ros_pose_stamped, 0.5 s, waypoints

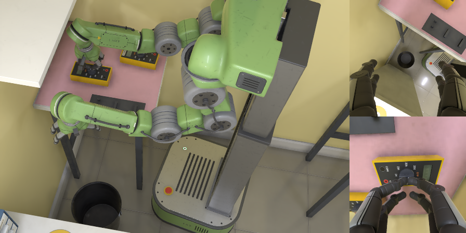R 568 -35 67, 5 -23 -97, 98 17 1, 0, tips 18 -7 144, 18 7 144, -18 11 146, -18 -11 146. L 458 300 142, 15 -21 -97, -76 -65 2, 126, tips 18 74 147, 18 -74 147, -18 -74 147, -18 74 147. Base. Camera -10 858 1366, 12 -51 -85, -94 -33 7
right_pose: {position: {x: 0.5682, y: -0.0351, z: 0.0672}, orientation: {x: 0.639, y: 0.760, z: -0.072, w: 0.094}}
right_gripper: {position: 0.0000}
right_thumb: {thumb_x: 0.0185, thumb_y: -0.0072, thumb_z: 0.1436}
right_index: {index_x: 0.0184, index_y: 0.0073, index_z: 0.1436}
right_middle: {middle_x: -0.0184, middle_y: 0.0110, middle_z: 0.1458}
right_ring: {ring_x: -0.0184, ring_y: -0.0112, ring_z: 0.1459}
left_pose: {position: {x: 0.4581, y: 0.2998, z: 0.1422}, orientation: {x: 0.902, y: -0.412, z: 0.112, w: 0.065}}
left_gripper: {position: 0.1261}
left_thumb: {thumb_x: 0.0184, thumb_y: 0.0740, thumb_z: 0.1466}
left_index: {index_x: 0.0184, index_y: -0.0741, index_z: 0.1465}
left_middle: {middle_x: -0.0184, middle_y: -0.0741, middle_z: 0.1465}
left_ring: {ring_x: -0.0184, ring_y: 0.0741, ring_z: 0.1465}
base: {forward: 0.0000, left: 0.0000, turn_left: 0.000}

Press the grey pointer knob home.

right_pose: {position: {x: 0.5652, y: -0.0383, z: 0.0532}, orientation: {x: 0.636, y: 0.762, z: -0.075, w: 0.099}}
right_gripper: {position: 0.0218}
right_thumb: {thumb_x: 0.0181, thumb_y: -0.0199, thumb_z: 0.1497}
right_index: {index_x: 0.0184, index_y: 0.0187, index_z: 0.1499}
right_middle: {middle_x: -0.0184, middle_y: 0.0126, middle_z: 0.1471}
right_ring: {ring_x: -0.0184, ring_y: -0.0123, ring_z: 0.1464}
left_pose: {position: {x: 0.4596, y: 0.2995, z: 0.1416}, orientation: {x: 0.902, y: -0.413, z: 0.112, w: 0.065}}
base: {forward: -0.0002, left: 0.0001, turn_left: 0.000}
